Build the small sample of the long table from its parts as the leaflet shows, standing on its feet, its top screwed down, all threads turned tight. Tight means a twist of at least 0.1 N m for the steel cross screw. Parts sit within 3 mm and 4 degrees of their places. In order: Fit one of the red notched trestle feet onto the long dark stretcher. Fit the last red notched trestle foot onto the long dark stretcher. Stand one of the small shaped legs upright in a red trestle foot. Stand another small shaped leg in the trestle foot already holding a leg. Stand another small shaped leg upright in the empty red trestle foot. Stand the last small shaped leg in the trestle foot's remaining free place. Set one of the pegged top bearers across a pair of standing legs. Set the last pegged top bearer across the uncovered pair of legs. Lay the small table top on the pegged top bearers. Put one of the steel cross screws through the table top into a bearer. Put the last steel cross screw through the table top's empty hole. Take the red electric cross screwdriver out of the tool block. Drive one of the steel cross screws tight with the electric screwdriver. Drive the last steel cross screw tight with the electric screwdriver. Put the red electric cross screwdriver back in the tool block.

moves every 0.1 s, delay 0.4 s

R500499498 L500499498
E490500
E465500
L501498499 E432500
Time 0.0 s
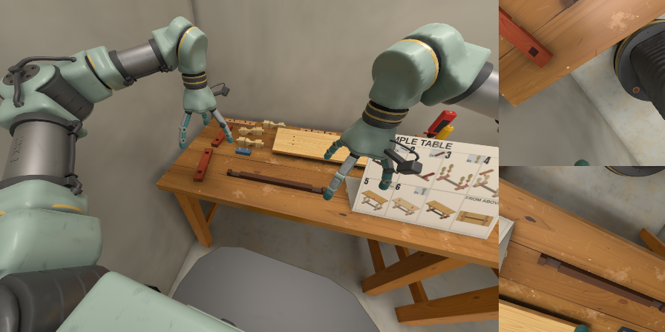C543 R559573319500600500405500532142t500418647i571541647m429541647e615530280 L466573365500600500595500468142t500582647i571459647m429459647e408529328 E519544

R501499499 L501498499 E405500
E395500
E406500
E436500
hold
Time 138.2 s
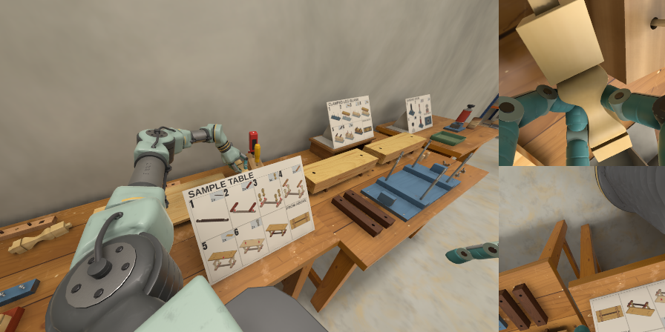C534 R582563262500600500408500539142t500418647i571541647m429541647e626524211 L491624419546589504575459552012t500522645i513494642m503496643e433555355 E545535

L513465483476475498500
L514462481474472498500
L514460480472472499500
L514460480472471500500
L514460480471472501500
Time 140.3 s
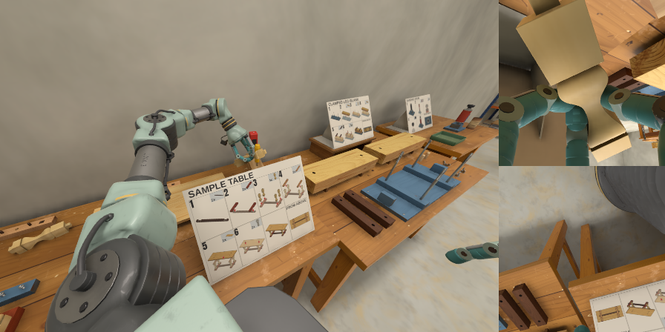C534 R582563262500600500408500539142t500418647i571541647m429541647e626524212 L503593403555579474506527596012t500522645i513494642m503497643e437545355 E545535

B501489549
B502487557
B502485564
B502484569
B502484574
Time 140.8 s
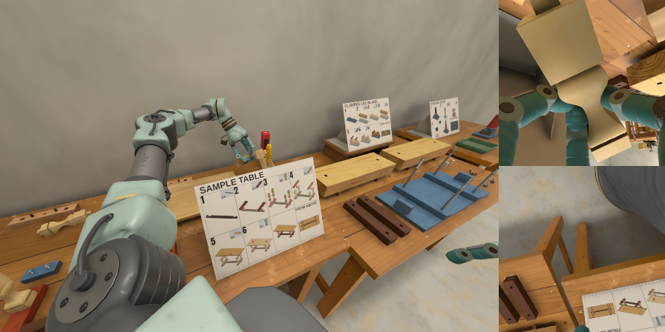C534 R583563262500600500408500539142t500418647i571541647m429541647e626524211 L503593403555579474506527596012t500522645i513494642m503497643e438545355 E545535

B503483578
B503482581
B503482582
B503482582
B503481582
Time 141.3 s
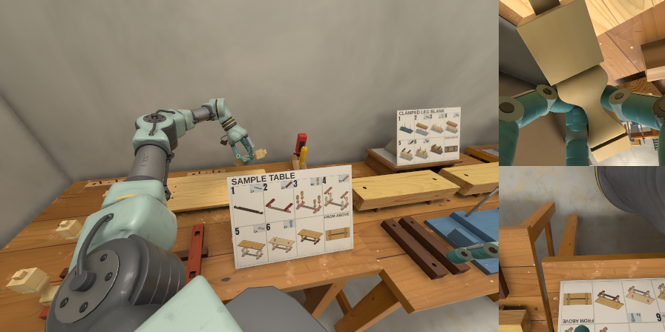C534 R582563262500600500408500539142t500418647i571541647m429541647e627524215 L503593404555579474506527596012t500522645i513494642m503497643e434545353 E545535

B503482580
B503483577
B502484572
B502485567
B502486561
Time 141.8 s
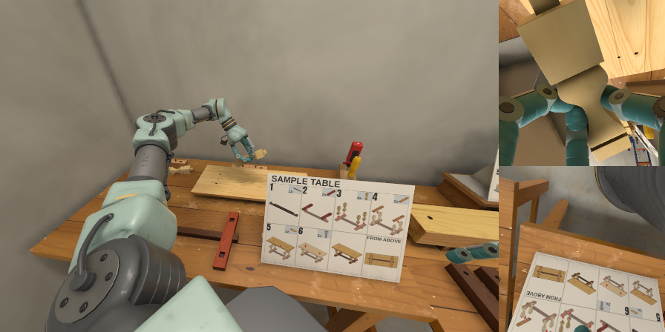C534 R583563262500600500408500539142t500418647i571541647m429541647e627524215 L503593403555579474506527596012t500522645i513494642m503497643e435545353 E545535

B502488555
B501490547
B501491538
B501493529
B501496520
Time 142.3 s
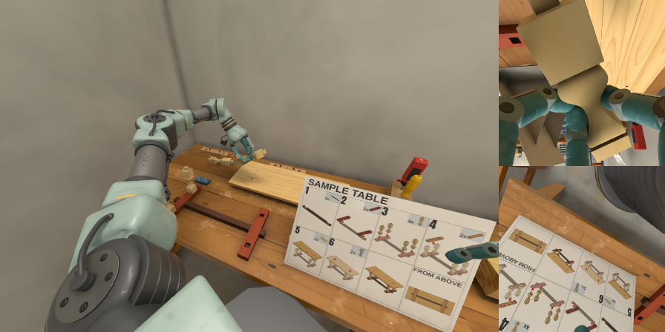C534 R582563262500600500408500539142t500418647i571541647m429541647e626524212 L503593404555579474506527596012t500522645i513494642m503497643e438545356 E545535

B500498510
hold
hold
hold
hold
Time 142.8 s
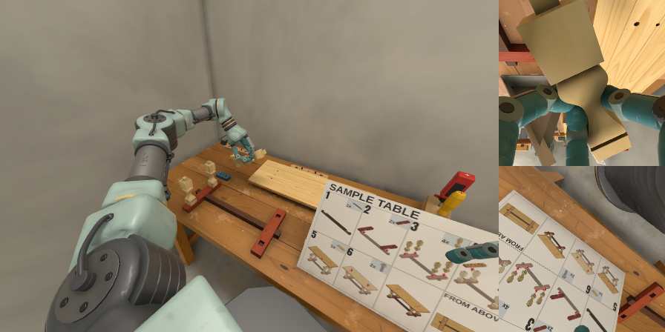C534 R582563263500600500408500539142t500418647i571541647m429541647e626524212 L503593404555579474506527596012t500522645i513494642m503497643e437545356 E545535

L502499496498498501500
L503500494494496502500
L506502490488491504500
L509503487482487506500
L513505483476482508500
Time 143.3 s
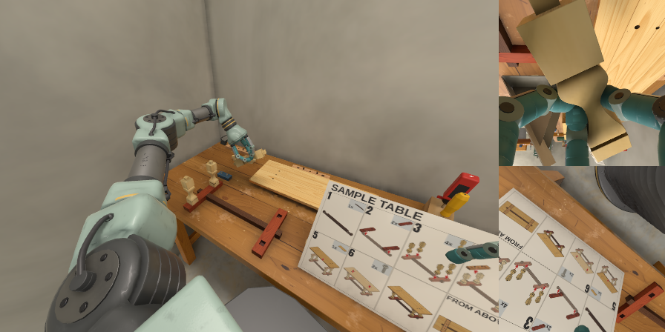C534 R582563262500600500408500539142t500418647i571541647m429541647e626524211 L503593403555579474505528596012t500522645i513494642m503497643e438545355 E545535

L515506480471479510500
L516507478468477510500
L516508477467477511500
L517508476467477511500
L517508476467477511500
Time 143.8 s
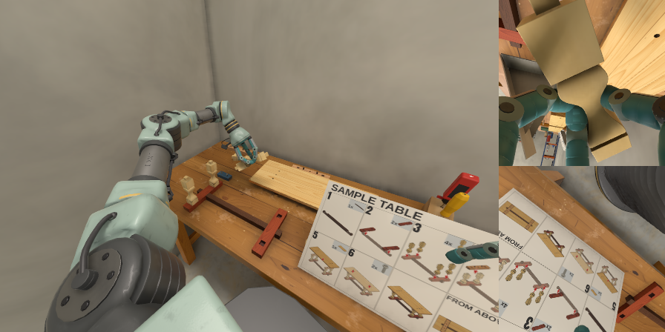C534 R582563262500600500408500539142t500418647i571541647m429541647e626524211 L507595398554576464485550585012t500522645i513494642m503497643e441546357 E545535

L516508476467476511500
L516508476467476511500
L515508477466477512500
L515508477466479513500
L515508478465481515500
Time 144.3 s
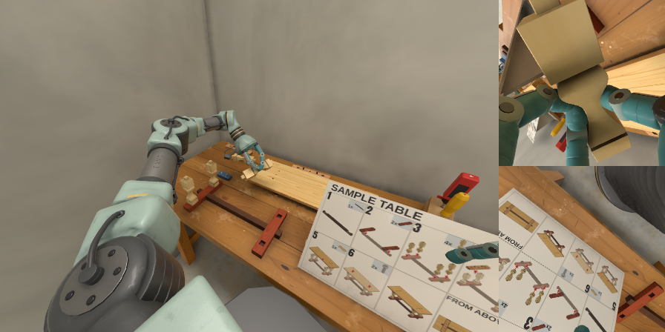C534 R582563262500600500408500539142t500418647i571541647m429541647e626524211 L514599389558564450453576545012t500522645i513494642m503497643e444550358 E545535

L516508478465484517500e516509504
L516508478465486518500e520509504
L516509478465487518500
L515509478464488518500
L515509477464488518500
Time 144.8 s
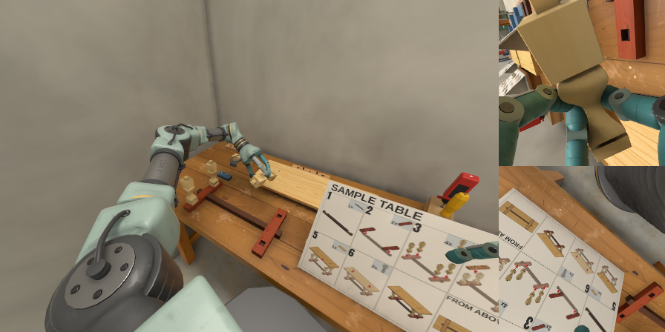C534 R582563262500600500408500539142t500418647i571541647m429541647e626524211 L521603380563548439431571486012t500522645i513494642m503497643e446555358 E545535

L514508478464488519500t500480490i480511486m520517480
L514508477464488519500t500482492i482509489m517515483
L514508477464488519500t500486495i487507493m513513488
L514510478465488518500t500484493i484508490m516515485
L512515481469489515500t500481491i480510488m518516482
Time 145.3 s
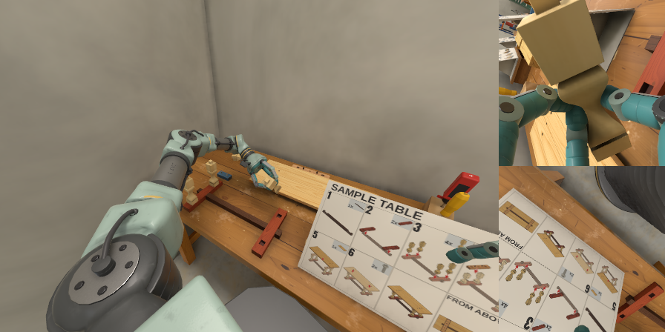C534 R582562262500600500408500539142t500418647i571541647m429541647e626524211 L527606371564531430423534446012t500522645i513494643m503497643e451559359 E545535

L510522484476492512500t500483492i483509490m516514485
L506526489485495508500t500489496i490505495m510511491
L503525494t500491496i492503496m507509493
L501517497
L500509498i492504496
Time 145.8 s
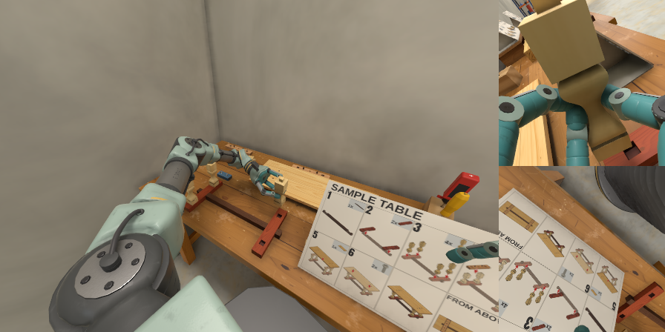C534 R582562262500600500408500539142t500418647i571541647m429541647e626524211 L532612364569515429430490430012t500523645i513493643m503497643e453565359 E545535

L500502498500499500500
hold
hold
hold
L500501499
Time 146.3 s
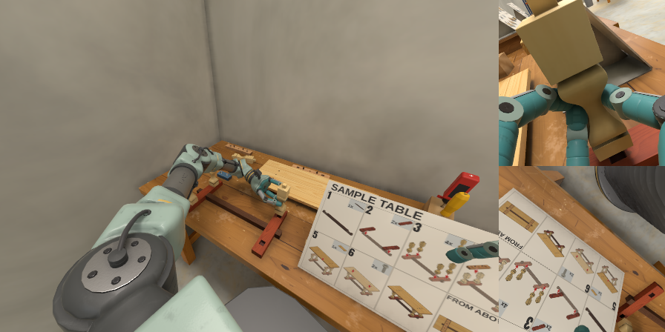C534 R582563262500600500408500539142t500418647i571541647m429541647e626524211 L532618363570514430431485429013t500524645i513493644m503497643e455570359 E545535

L500503499501500499500
hold
hold
hold
hold
L500500498
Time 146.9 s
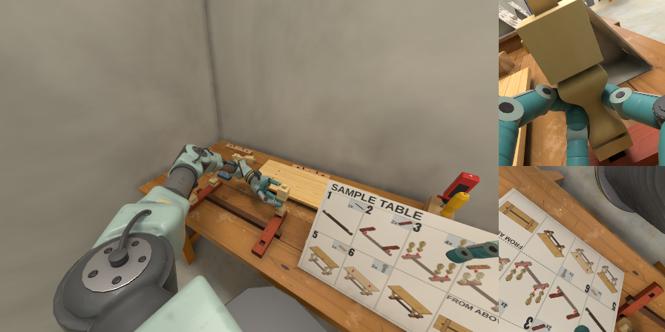C534 R582562262500600500408500539142t500418647i571541647m429541647e626524211 L532619364570514430431485429013t500524645i514493644m503497643e455571358 E545535

L500502498500501499500
L500502498
L500502499
L500502498500500500500
L500502498t500488495i489506494m511511490
L500502498t500485493i486508491m514513487
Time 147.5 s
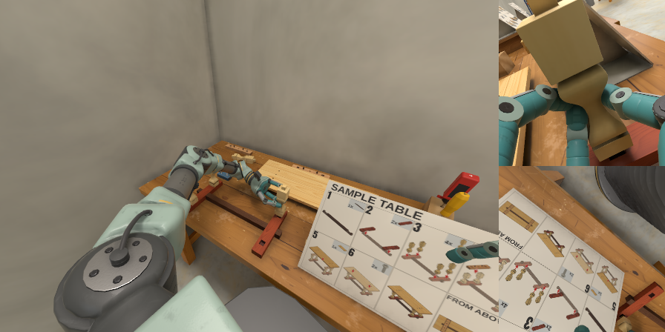C534 R582562262500600500408500539142t500418647i571541647m429541647e626524212 L532621364570513430431486429013t500524645i514493644m503497643e456572358 E545535

L500502498t500482492i483509489m516515484
L500503498t500480491i480511487m519516481
L500504498t500478489i478512485m521517478
L500503499t500477488i476512483m522518476
Lt500476488i476513483m523518476
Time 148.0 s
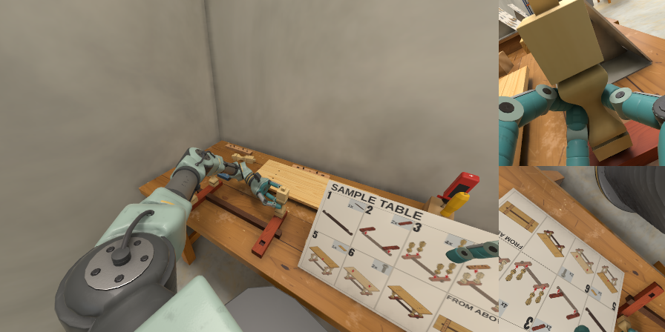C534 R582562262500600500408500539142t500418647i571541647m429541647e626524211 L532622364570513429431486429013t500523645i513493643m503497643e457573358 E545535

hold
hold
L500499498i476512483
L500500498
L500501498
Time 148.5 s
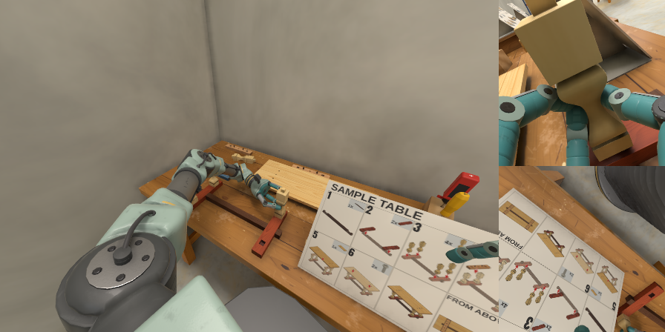C534 R582562262500600500408500539142t500418647i571541647m429541647e626524212 L532624364570513429431486429012t500522645i513494643m503497643e458574358 E545535

L500502498
L500503498
Lt500477488m523517476
L500501499t500484493i484508491m512511487
Lt500498499i501498500m489497500
Lt500508501i513491503m476490502
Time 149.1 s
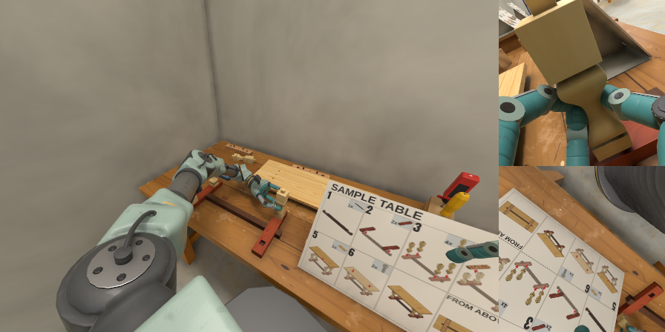C534 R582562262500600500408500539142t500418647i571541647m429541647e626524212 L532625364570513429431486429012t500522645i513494643m503497643e458575358 E545535

Lt500510502i515491504m470486504
Lt500510501i513493503m470488503
Lt500504500m476492501
Lm485496500
Lt500499500m489497501
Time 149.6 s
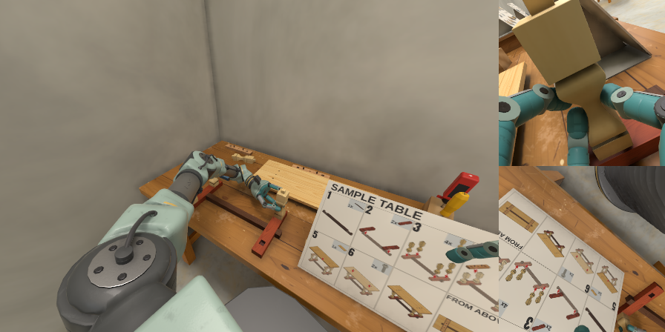C534 R582563263500600500408500539142t500418647i571541647m429541647e626524212 L532625364570513430431486429032t500529646i522487645m486488644e459576358 E545535

L497500500
L495500503m492499502
L490498507
L486496511m494500502
L483495514
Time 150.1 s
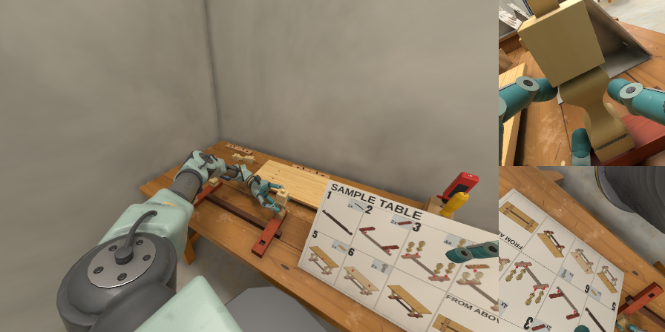C534 R582562263500600500408500539142t500418647i571541647m429541647e626524212 L533625364570513430431487429050t500533646i528484647m470482645e459576358 E545535

L483493515m500501500
L487493512m506502499
L491494507m507502499
L495496503m506501499
hold
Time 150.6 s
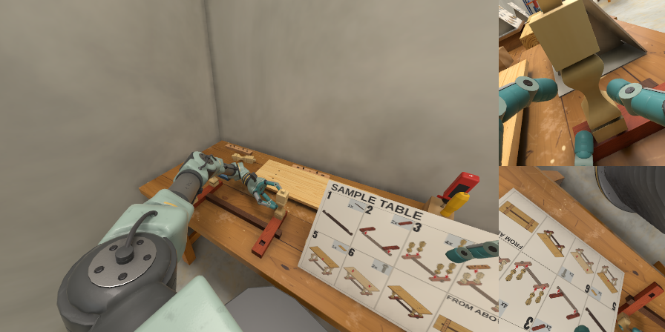C534 R582562262500600500408500539142t500418647i571541647m429541647e626524211 L527624369570513430431486429053t500532646i528484647m465483647e459577358 E545535

hold
hold
hold
L500492498
L500484497
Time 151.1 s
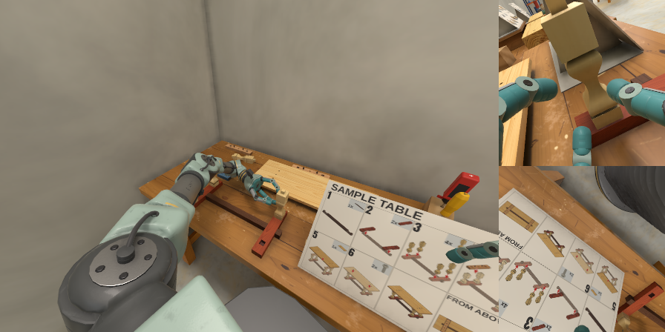C534 R582562262500600500408500539142t500418647i571541647m429541647e626524211 L525623371570513429431486429049t500532646i528484647m472484646e460577357 E545535

L500469498e490476504
L500456498
L500441498
L500432498
L500425497501501500500
L500423497502502501500
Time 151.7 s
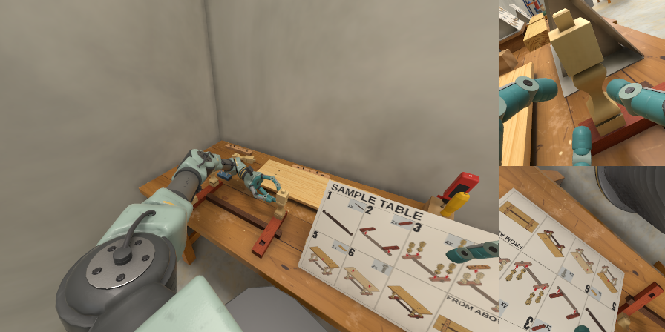C534 R582563262500600500408500539142t500418647i571541647m429541647e626524211 L525616371570513430431486429049t500532646i528484647m472484646e456571358 E545535

L500424494507506503500
L499425491513510505500e499453499
L500426487521516508500e508449497
L500426484527519511500e516445496
L500427482531521513500e523441493
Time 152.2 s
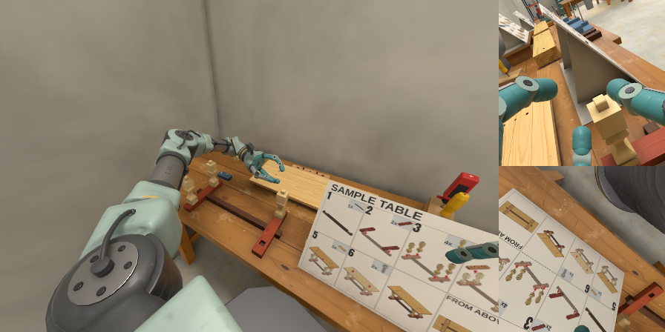C534 R582563262500600500408500539142t500418647i571541647m429541647e626524211 L525585371567517428429488431049t500532646i528484647m472484646e447554358 E545535

L501429480532522514500
L503433479533522515500
L508439477534521516500
L520453475535519515500
L532467472536518514500
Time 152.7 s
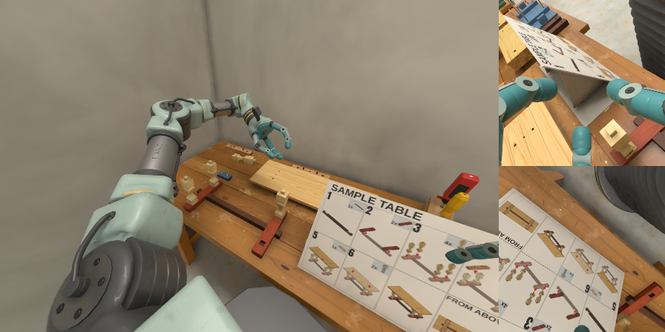C534 R582563262500600500408500539142t500418647i571541647m429541647e626524211 L524558365541554427413499450049t500532646i528484647m472484646e451532356 E545535

L544483469537517513500
L552493467538517511500
L558499464539516509500
L559501464538514506500
L548501470530511503500
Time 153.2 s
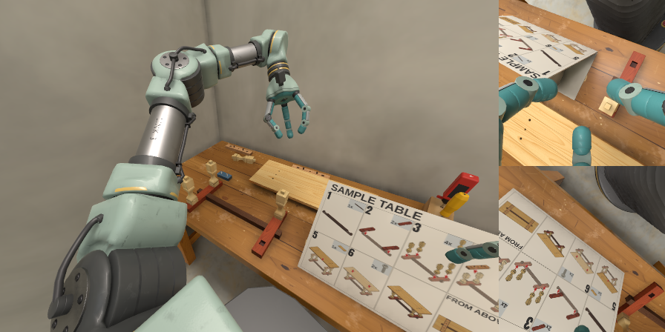C534 R582563263500600500408500539142t500418647i571541647m429541647e626524212 L532544357513587452404499472049t500532646i528484647m472484646e466508347 E545535

L533500479520508501500
L517499489511504499500
L506499496505502499500
hold
hold
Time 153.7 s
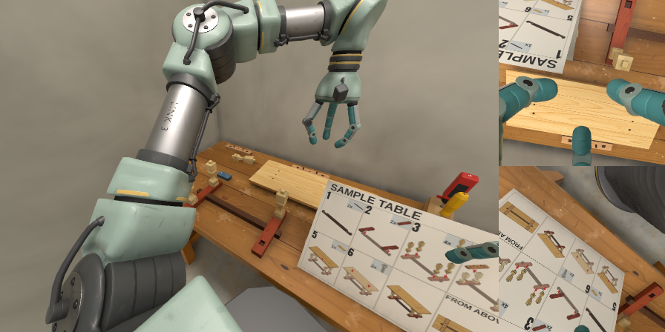C534 R582563263500600500408500539142t500418647i571541647m429541647e625524212 L552545346499600495401499490049t500532646i528484647m472484646e483496336 E545535

hold
L499499498
R501495496t500508500i493496500m507496500
R503489492t500512500i490494500m510494500
R506483488t500511500i490494500m510495500
R507481486t500508499i491495499m509495499
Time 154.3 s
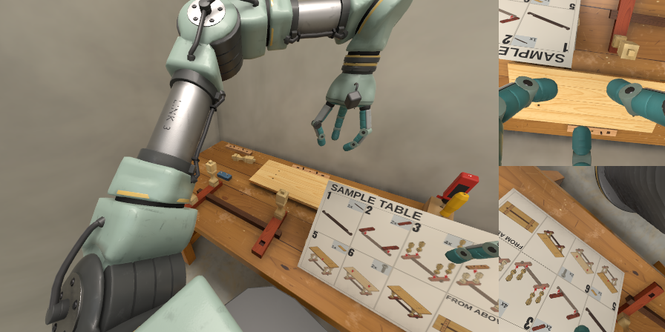C534 R582563263500600500408500539142t500418647i571541647m429541647e626524212 L554545345500600500400500491049t500532646i528484647m472484646e485495335 E545535

R506483487t500506500i491495500m509495500
R504489491t500505500i491495500m509494500
Rt500506500i490494500m510494500
Rt500507500i490494500m510494500
Rt500508500i490494500m510494500
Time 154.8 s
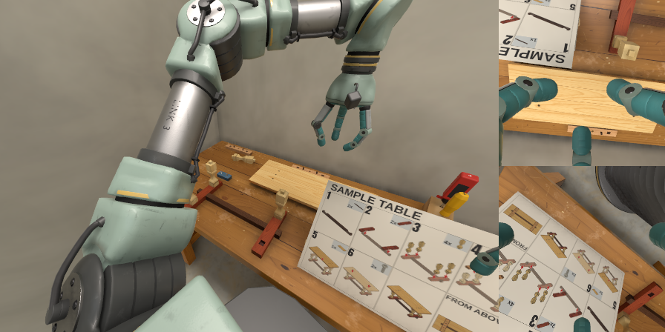C534 R584558259500600500408500539117t500433647i557533647m443533647e625521207 L554545345500600500400500491049t500532646i528484647m472484646e485495335 E545535

Rt500508500i490494500m510494500
Rt500508500i490494500m510494500
Rt500508500i490494500m511494500
Rt500508500i490494500m510494500
Rt500511500i495497500m505497500 B501501503
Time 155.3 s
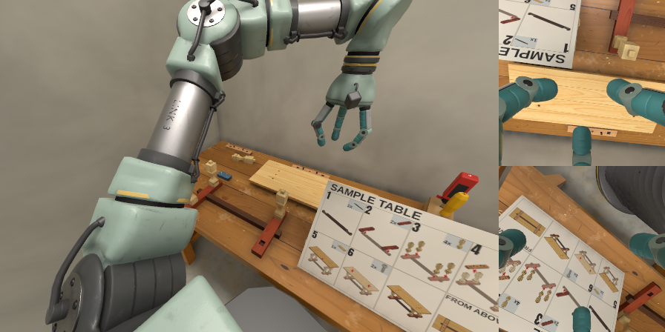C534 R585556258500600500408500539084t500444647i541524647m459524647e625520205 L554545345500600500400500491049t500532646i528484647m472484646e485495335 E545535

Rt500512500i496498500m504498500 B502503510
Rt500512500 B504507519
Rt500503499i493496498m506496498 B506511528
Rt500510497i483491494m516491494 B507515537
Rt500504499i496498499m504498499 B509518546
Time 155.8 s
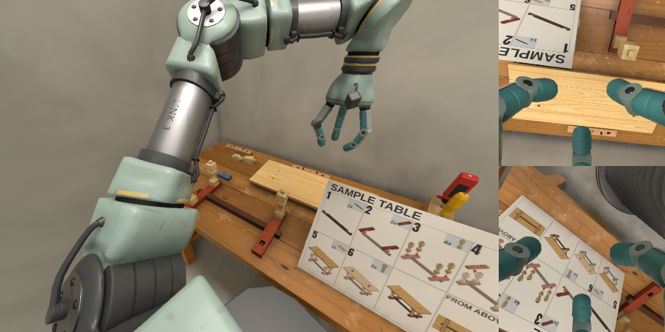C534 R585556258500600500408500539056t500460647i530517647m471517647e625520206 L554545345500600500400500491049t500532646i528484647m472484646e485495336 E545535

Rt500511498i492495497m508495497 B511521554
Rt500498502i509505503m491505503 B512524561
B513526567
B513528572
B514530576
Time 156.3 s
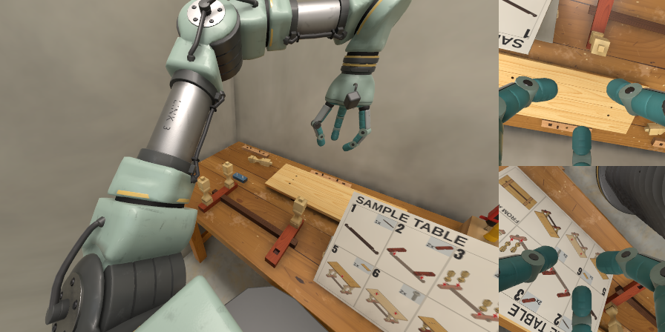C534 R585557258500600500408500539034t500470645i519511644m481511644e625520210 L554545346500600500400500491049t500532646i528484647m472484646e482495337 E545535

B515532579
B515532581
B515533583
B515533583
B515532581
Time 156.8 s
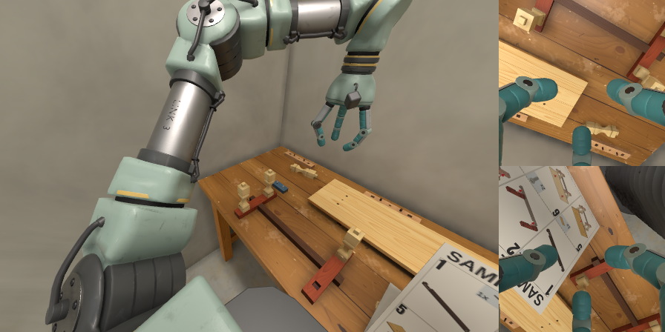C534 R585557258500600500408500539047t500468647i527515646m473515646e625520211 L554545345500600500400500491049t500532646i528484647m472484646e480495337 E545535

B515530578
B514529574
B513527570
B512525564
B511523558
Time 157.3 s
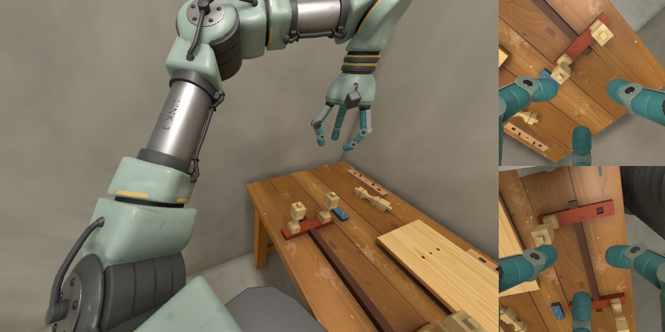C534 R585556258500600500408500539047t500468647i527516646m473516646e625520210 L554545345500600500400500491049t500532646i528484647m472484646e481495336 E545535

B510520550
B509516542
B507513533
B505509524
B503505515
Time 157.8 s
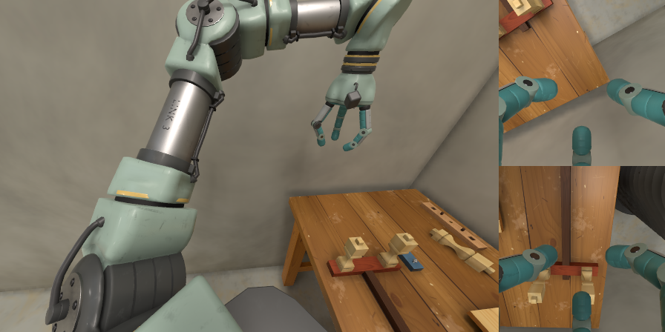C534 R585556257500600500408500539047t500468647i527516646m473516646e625520208 L554545345500600500400500491049t500532646i528484647m472484646e482495335 E545535

hold
hold
hold
hold
hold
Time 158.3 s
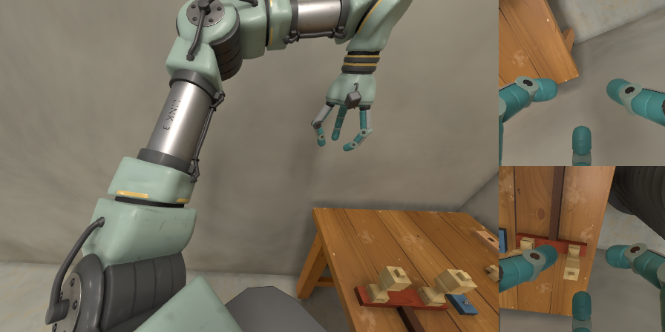C534 R585556257500600500408500539047t500468647i527516646m473516646e626520204 L554545345500600500400500491049t500532646i528484647m472484646e485495334 E545535

hold
hold
hold
hold
E492500
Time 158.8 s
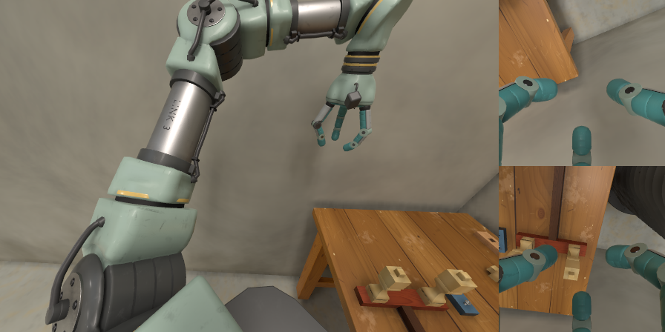C534 R585556258500600500408500539047t500468647i527516646m473516646e625520205 L554545345500600500400500491049t500532646i528484647m472484646e485495335 E545535

E471500
E440501
E406501
E378502
E358502
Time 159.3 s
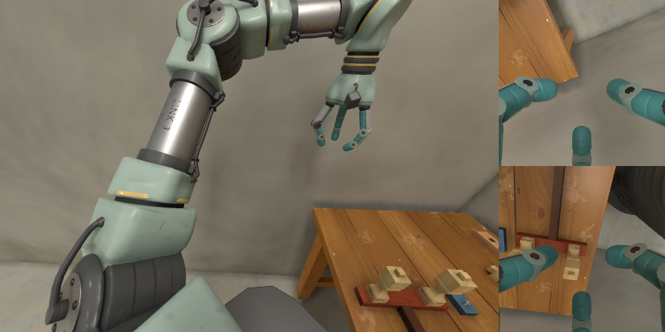C534 R584556261500600500407500536047t500468647i527516646m473516646e626520210 L550545347500600500401500488049t500532646i528484647m472484646e481495335 E543535

E349502
E351502
E364502
E387501
E419501
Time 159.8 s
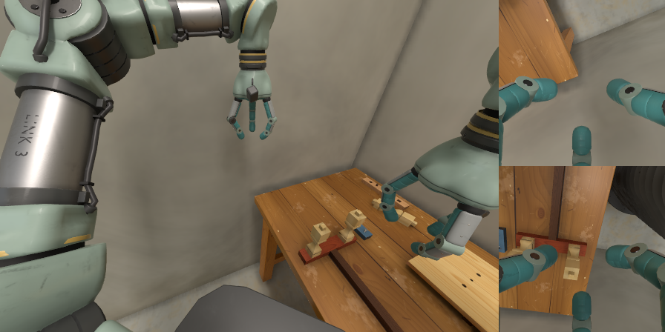C535 R555556299500600500402500482047t500468647i527516646m473516646e618520277 L482545356500600500421500438049t500532646i528484647m472484646e429495309 E511535

hold
hold
hold
hold
hold
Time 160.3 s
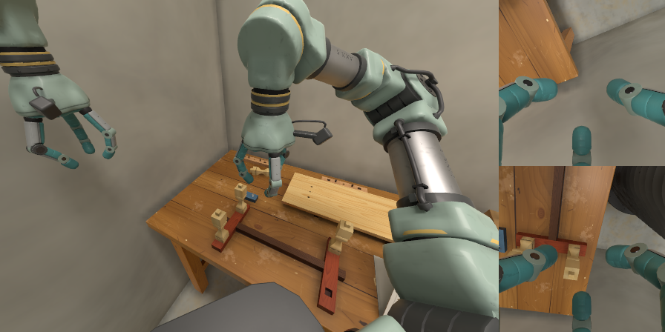C535 R501556318500600500433500426047t500468647i527516646m473516646e564520339 L408544318500600500475500403049t500532646i528484647m472484646e395495249 E474536

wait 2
R500502503501499500500
R500505509
R501512521503497501500
R501519532504495501500
R501526545506493501500
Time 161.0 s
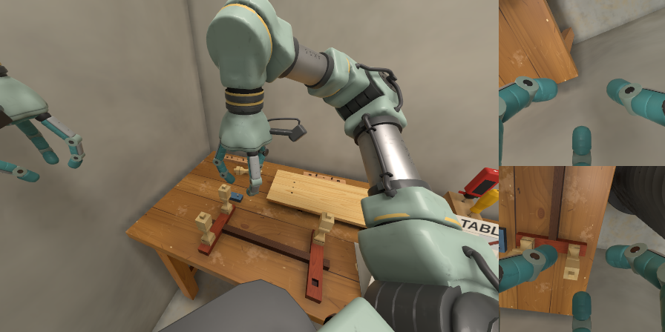C535 R499556319500600500435500424047t500468647i527516646m473516646e561520340 L406544316500600500478500403049t500532646i528484647m472484646e394495246 E473536

R501532553507492501500
R501535558508492501500
R501536560508491502500
R501536561508491502500
R501536561508491502500
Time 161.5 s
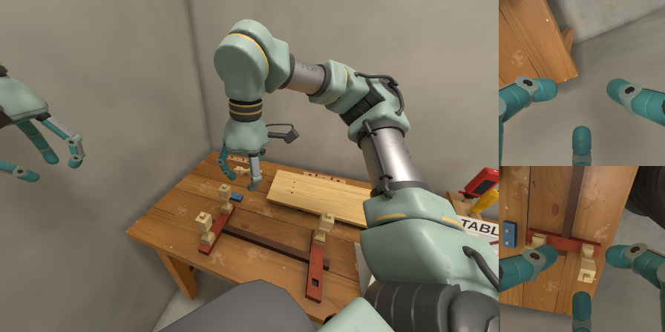C535 R499564332499600505440504420047t500468647i527516646m473516646e566524341 L406544316500600500478500403049t500532646i528484647m472484646e394495246 E473536

R501536561509491501500
R501537561509491501500
R501537561509491501500
R500536561509491501500
R499536561509491501500
